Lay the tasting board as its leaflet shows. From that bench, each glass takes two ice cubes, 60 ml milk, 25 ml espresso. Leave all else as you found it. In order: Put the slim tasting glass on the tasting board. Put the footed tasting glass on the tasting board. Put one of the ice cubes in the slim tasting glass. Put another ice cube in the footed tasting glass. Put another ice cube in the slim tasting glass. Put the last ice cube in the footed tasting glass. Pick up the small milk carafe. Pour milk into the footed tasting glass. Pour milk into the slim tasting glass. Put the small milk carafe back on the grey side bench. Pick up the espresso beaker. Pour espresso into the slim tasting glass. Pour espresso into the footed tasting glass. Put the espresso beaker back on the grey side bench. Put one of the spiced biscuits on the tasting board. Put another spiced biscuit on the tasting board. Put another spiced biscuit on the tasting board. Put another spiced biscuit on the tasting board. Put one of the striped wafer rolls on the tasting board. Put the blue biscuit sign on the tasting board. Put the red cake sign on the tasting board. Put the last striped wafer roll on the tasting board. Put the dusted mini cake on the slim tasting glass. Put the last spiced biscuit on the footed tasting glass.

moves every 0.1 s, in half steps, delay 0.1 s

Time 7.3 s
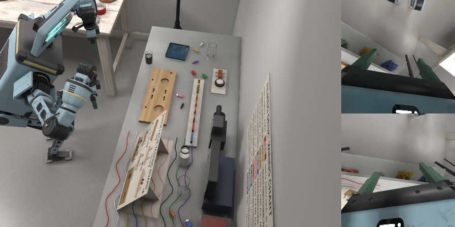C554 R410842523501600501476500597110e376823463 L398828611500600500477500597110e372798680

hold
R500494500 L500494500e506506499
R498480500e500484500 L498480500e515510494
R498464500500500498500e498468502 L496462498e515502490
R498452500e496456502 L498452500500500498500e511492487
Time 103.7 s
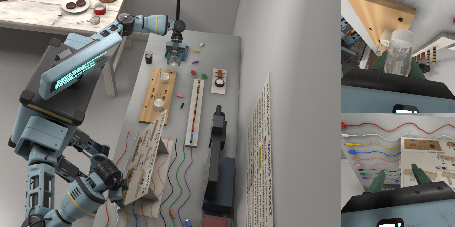C554 R461819380514599501489500599072e394794337 L513845591488567427599500485056e445794615

hold
hold
hold
hold
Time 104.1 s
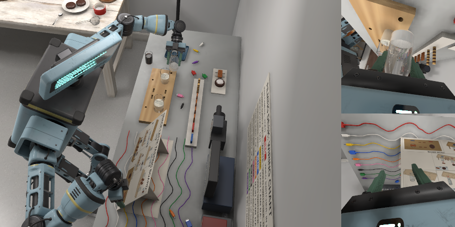C554 R461819380514599501489500599072e394794337 L513845591489567427599500485056e445794615

L510494485
L520488466
L531482439500498500500
L535480419
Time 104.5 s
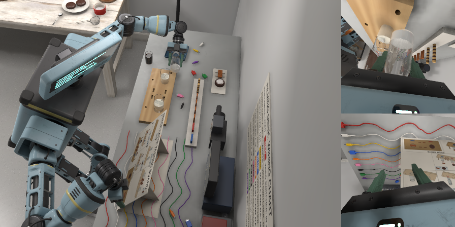C554 R461819380514599501489500599072e394794337 L516844586489567427599500485056e446794615

L536478405
L535480399e530494479
L533482397498498498500e530494479
L529486394e529500477
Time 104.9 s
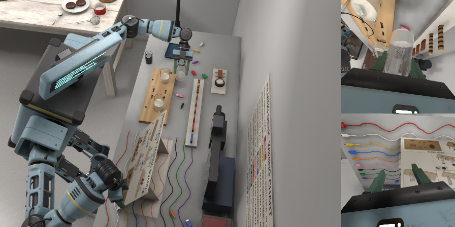C554 R461819380514599501489500599072e394794337 L523839565489567427599500486056e452794611

L525488394500496500500e535498474
L524488392
L521492394
L522494392500498500500
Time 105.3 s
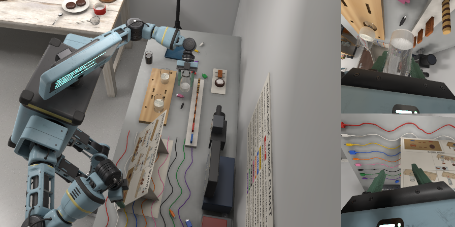C554 R461819380514599501489500599072e394794337 L528837541491567426599500488056e459793605

L520496391500496500500
L518496391e537498456
L513498393498498500500e537496452
L514498391498496500500e538498448
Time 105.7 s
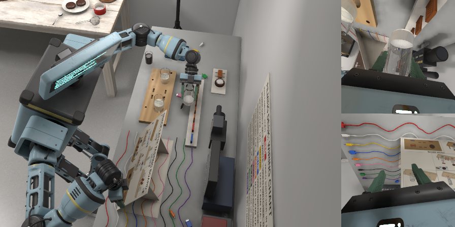C554 R461819380514599501489500599072e394794337 L532836518492567426599500490056e467794595

L513502393e536502443
L511504393500498498500e537502438
L510506390500498498500e535502433
L506508390500496500500e531504431
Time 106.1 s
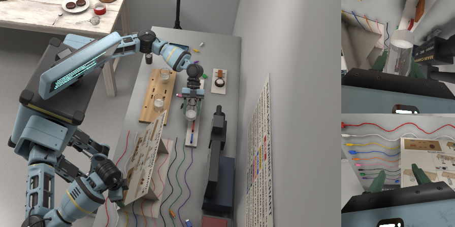C554 R461819380514599501489500599072e394793337 L535837494494567426600500491056e476794582

L503514392e528506427
L501514394e524506424
L497522393500498498500e520510422
L493526395500496498500e516512421
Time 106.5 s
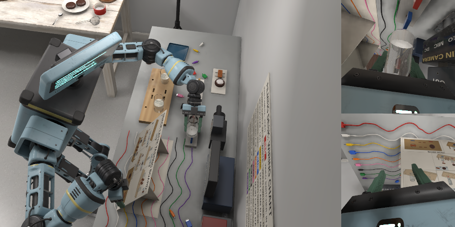C554 R461819380514599501489500599072e394794337 L535840470495567426600500493056e482796566

L486534400e510516425
L479544409500498500500e505522430
L471554431e499526450
L469556454500498500500e497528474
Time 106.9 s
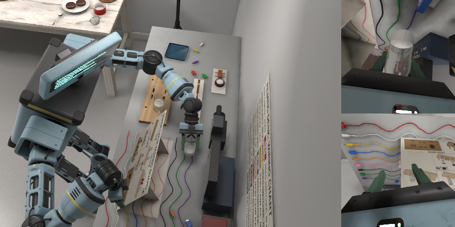C554 R461819380514599501489500599072e394794337 L531849448496567426600500495056e484799549

L476548479e495524491
L485540494e496520498
L494528501e496516498
L496528502e496516498
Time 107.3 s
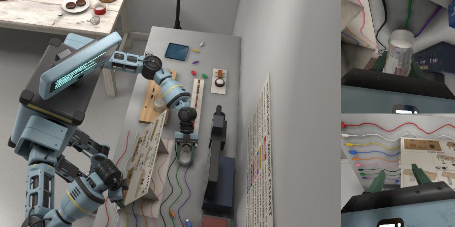C554 R461819380514599501489500599072e394794337 L527859444497567426600500496056e483805545

L500512500
L500506502
hold
hold
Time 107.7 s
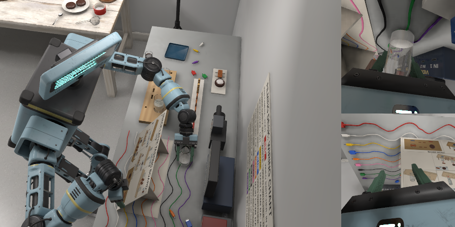C554 R461819380514599501489500599072e394794337 L527862444497567426600500496056e483807545

L502500500500500500516
hold
hold
L500500500
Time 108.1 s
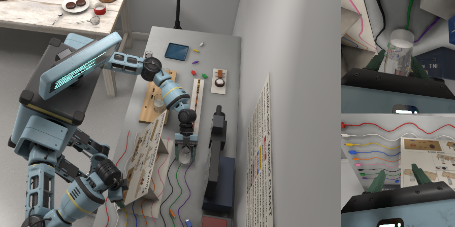C554 R461819380514599501489500599072e394794337 L527862444497567426600500496072e483807545

hold
hold
hold
hold
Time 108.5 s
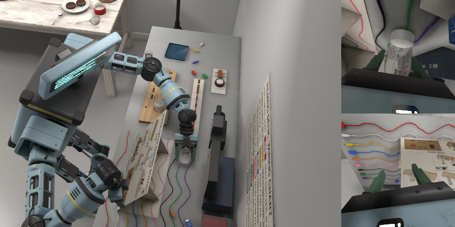C554 R461819380514599501489500599072e394794337 L527862444497567426600500496072e483807545

L501486514
L501472532
L503460547
L502452553
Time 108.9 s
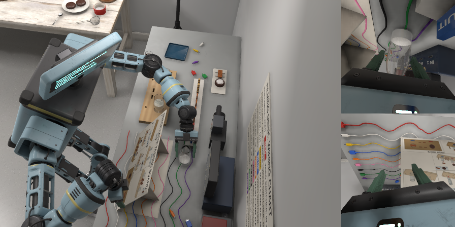C554 R461819380514599501489500599072e394794337 L527858449497567426600500496072e483805548

L500448552500498500500e498464558
L496446556e495460562
L484450571500494500500e485460581
L473456588500492500500e473464600
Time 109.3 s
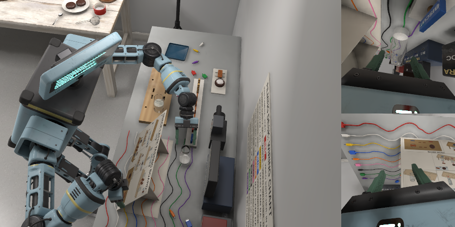C554 R461819380514599501489500599072e394794337 L527846461499567425600499497072e483798561

L467464599500490502500e463466605
L465474603500488502500e455474602
L463478605500486500500e445476601
L461486604500486500500e435484598
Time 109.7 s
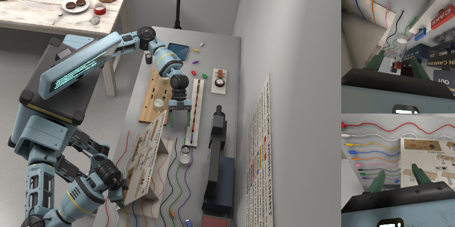C554 R461819380514599501489500599072e394793337 L520839483505567426600499506072e475790584

L461486606500486500500e426486595
L461490606500484502500e418490588
L461492604500482502500e413494579
L461496604500482500500e403496576
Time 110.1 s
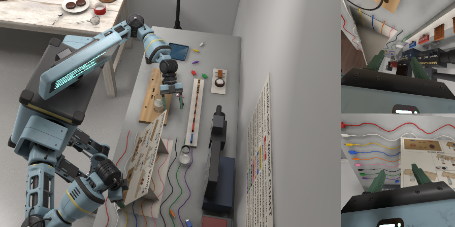C554 R461819380514599501489500599072e394793337 L511836506514566427598499519072e460787605

L461498606500484500500e398498568
L461496606500482502500
L461498604500482502500
L459500606502482500500
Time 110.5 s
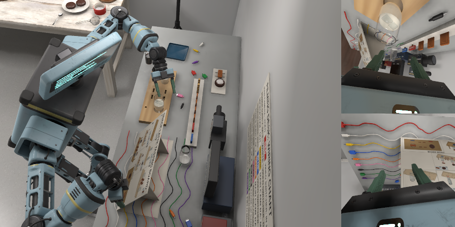C554 R461819380514599501489500599072e394794337 L503836530524566429595500532072e437787620

L461500606502480500500
L461504606500480500500
L461504606500480500500
L461506606500480502500
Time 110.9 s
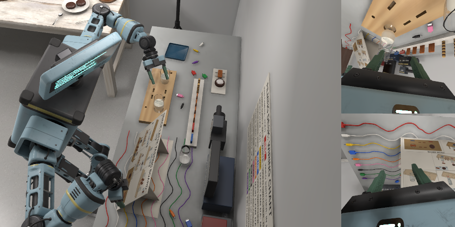C554 R460819380514599501489500599072e394794337 L494836553535566434589499546072e412788627

L461508606500482502500e400508497
L461508606500482500500e405512490
L463508607500482500500e413510487
L460512608500482500500e427510482
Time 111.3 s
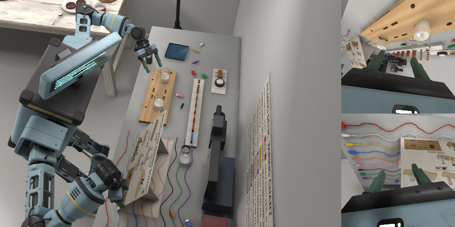C554 R460819380514599501489500599072e394794337 L486838577544566439581500559072e390789627

L461514606500482500500e436512481
L461516606502484502500
L463516607502484500500
L463524605500484500500
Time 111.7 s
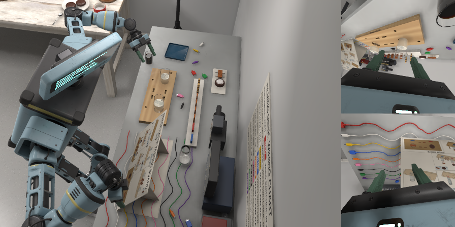C554 R460819380514599501489500599072e394794337 L477841601551567446573500568072e375792623

L463528605500486500500
L465532603500488500500
L470542591500490500500
L478548574502492500500
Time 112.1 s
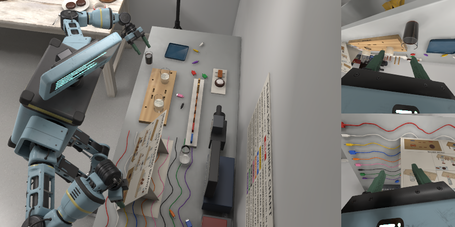C554 R460819380514599501489500599072e394794337 L470847623557566451566500575072e369794621

L491546543502494500500
L504536515
L506520501500498502500
hold
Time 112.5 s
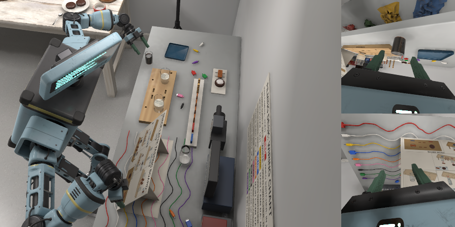C554 R460819380514599501489500599072e394794337 L469856631558566453563500577072e371798621

hold
hold
L509512493500500500495
L520524484500500500490
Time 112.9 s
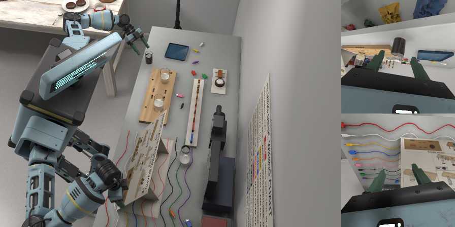C554 R460819380514599501489500599072e394794337 L469857631558567453563500578072e372798621

L528532479
L533536475502500498500
L533536473
L529534475
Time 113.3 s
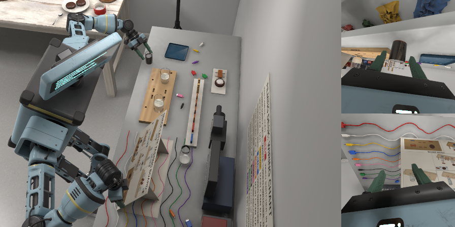C554 R461819380514599501489500599072e394794337 L475864626558567453563499578062e376800623

L524528480
L520522486
L511512493
hold
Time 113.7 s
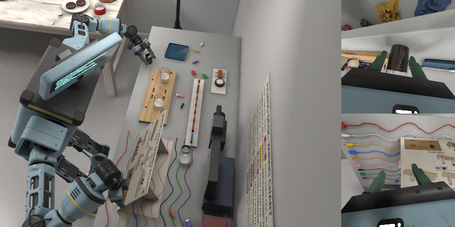C554 R461819380514599501489500599072e394794337 L480870622558567453563499578062e381802624

hold
L500500500500500500479
L500500500
hold
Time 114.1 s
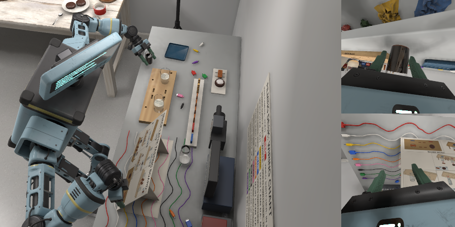C554 R461819380514599501489500599072e394794337 L480870622558567454563499578055e381802624

hold
hold
hold
L500484500500500500493
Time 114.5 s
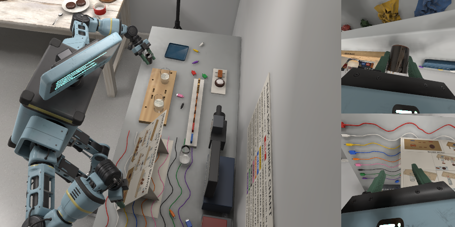C554 R461819380514599501489500599072e394794337 L480870622558567454563499578046e381802624

L502466498
L508452483500506500500
L518444466500512500500
L528448447504516504500
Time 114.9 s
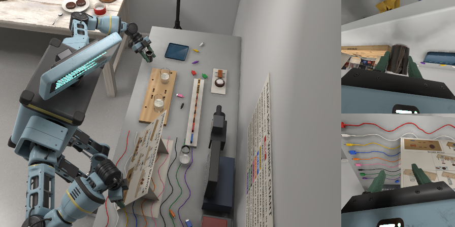C554 R460819380514599501489500599072e394794337 L481862619557567452565499576046e380799624

L535458433507520509500e539476512
L535470433518522518500e555468516
L530478441528522525500e567466517
L526484442533520530500
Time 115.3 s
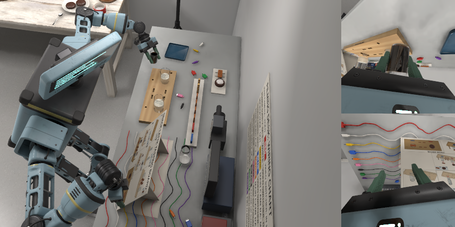C554 R461819380514599501489500599072e394793337 L488854606543577452576499565046e388793627

L528482445533518528500
L530482447530516521500
L529482451523514514500
L522486460513510509500
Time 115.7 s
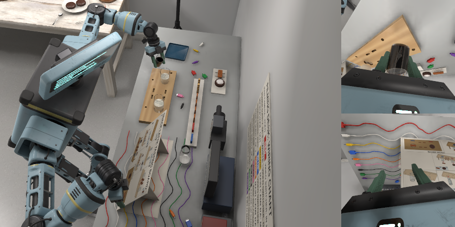C554 R461819380514599501489500599072e394794337 L494850594522592468584499555046e405788628

L515488473506504505500
L507492487
hold
hold
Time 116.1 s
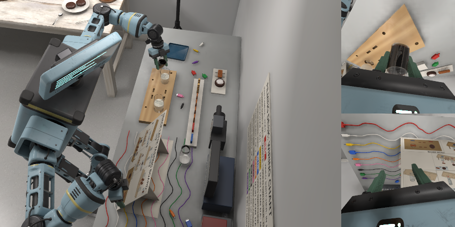C554 R461819380514599501489500599072e394794337 L497848589518594471585499552046e413788627

hold
hold
hold
hold
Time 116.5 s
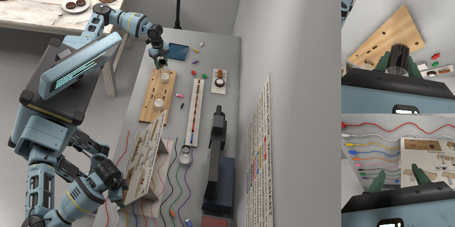C554 R461819380514599501489500599072e394794337 L497848589518594471585500552046e413788627

hold
hold
hold
L498502504506502505500
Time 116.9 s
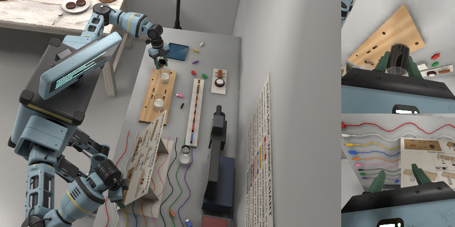C554 R461819380514599501489500599072e394794337 L497848589518594471585500552046e413788627

L493506505513502507500
L493508507521502512500
L493510511526500517500
L495508512530500519500
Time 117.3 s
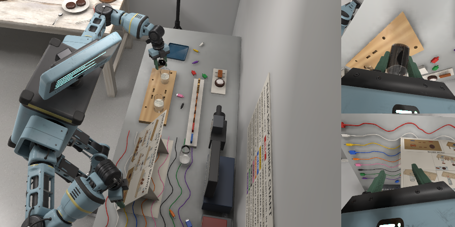C554 R460819380514599501489500599072e394794337 L495850591511598482586500551046e416787627

L495506512530500517500
L495504508523500512500
L496500504515500510500
L498498502509500507500
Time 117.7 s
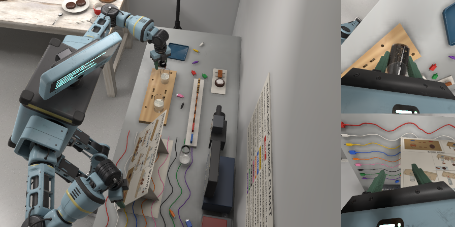C554 R461819380514599501489500599072e394794337 L494851592500600501586499551046e424787625

L498496504510500505500
L498496504510500505500
L500498502508500505500
L500498502508500505500
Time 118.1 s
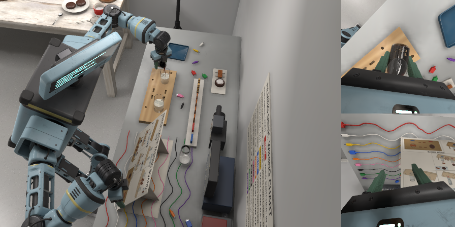C554 R461819380514599501489500599072e394794337 L494850593496600508586499551046e428787624

L498498502509500507500
L498498502509500507500
L498498502510500505500
L498496502510500505500
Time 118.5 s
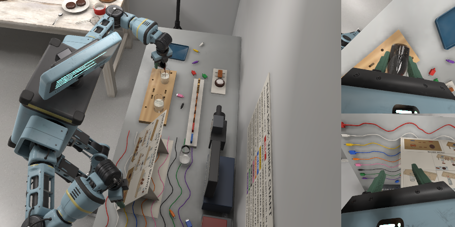C554 R461819380514599501489500599072e394794337 L494850594492599515586500551046e431787623

L500496502508500505500
L500498500506500503500
L500500500502500502504
hold
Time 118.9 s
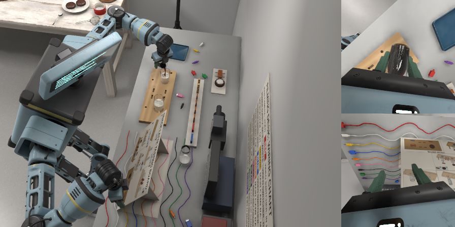C554 R461819380514599501489500599072e394794337 L494850594489597520586499551046e433787622

hold
hold
hold
hold
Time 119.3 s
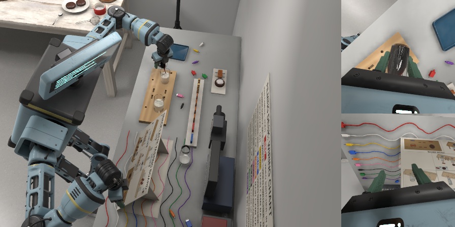C554 R461819380514599501489500599072e394794337 L494850594488597519586500551046e434787622

L500498500500500498500
L500500498496500496500
L500502498489500493500
L502504496481500490500
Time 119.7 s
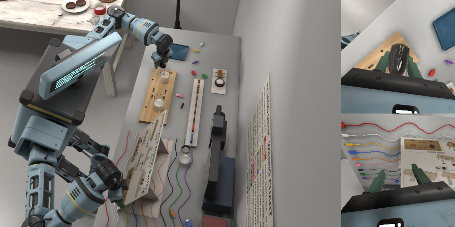C554 R461819380514599501489500599072e394794337 L494850594491598517586499551046e433787622

L505504494475500485500
L505500490470500481500
L505496490466500478500
L502498496468500481500
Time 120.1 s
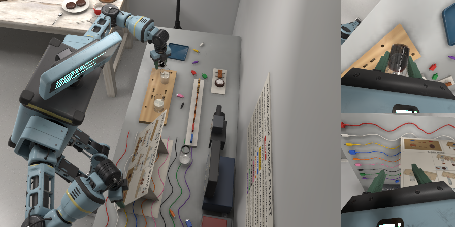C554 R461819380514599501489500599072e394794337 L495850592502600497586499551046e425787625

L498500504472500483500
L496500504466500480500
Re500502500 L498498502458500475500e437508507
L500498502455500471500
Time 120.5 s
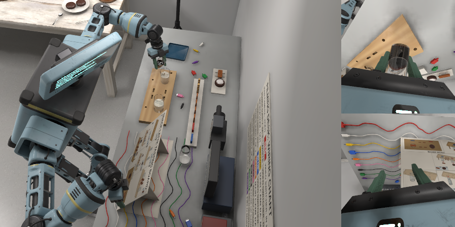C554 R461819380514599501489500599072e394794337 L494850592517595472586500551046e413787627

L500494500455500471500
L498494504460498476500
L498494504466498478500
L497496506474500483500
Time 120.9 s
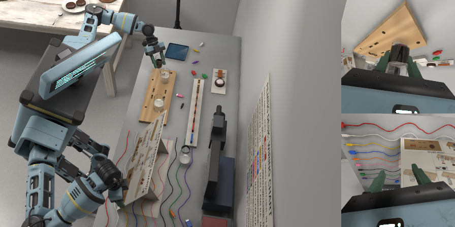C554 R460819380514599501489500599072e394794337 L494849593534576445585499552046e402789628

L497498506481502488500
L498500504
hold
hold
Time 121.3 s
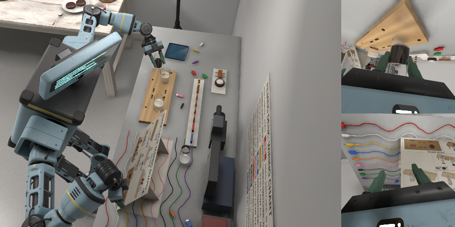C554 R461819380514599501489500599072e394794337 L494849594539567436586499551046e398791628

hold
hold
L499484492
L498468482
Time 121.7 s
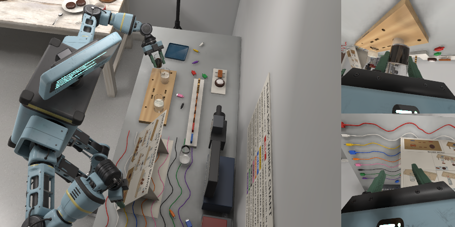C554 R461819380514599501489500599072e394794337 L494849594539567437586499551046e399791628

L498456464504500502500
L496452447508500505500
L493460431517500512500
L491474419528500517500e534490502
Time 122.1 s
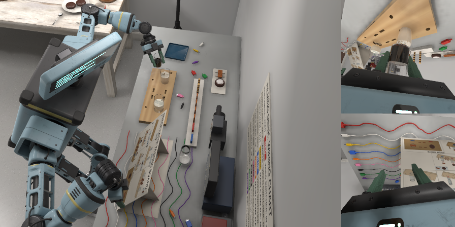C554 R461819380514599501489500599072e394794337 L493840585537571440586499552046e397789628

L491492415536502524500
L490506421539500526500
L490518425543500527500
L490522427543498527500
